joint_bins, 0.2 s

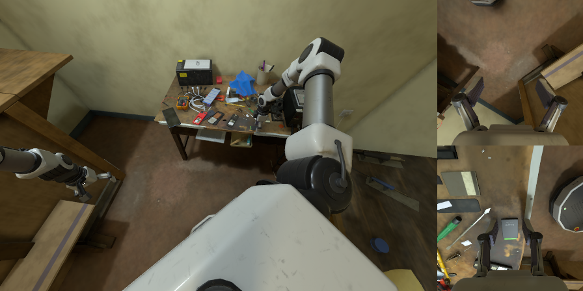R joints 113 54 84 -46 -27 -60, 441 -605 19, 0 -1 -100, -77 63 0, 48. L joints 119 0 97 0 -22 0, 563 247 110, 0 0 -100, 0 100 0, 96. Torso joints 690. Camera 112 -45 739, 43 -32 -84, -60 -80 0

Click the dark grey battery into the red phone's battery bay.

126 127 127 131 129 125 128 128 128 128 128 128 128 255 128
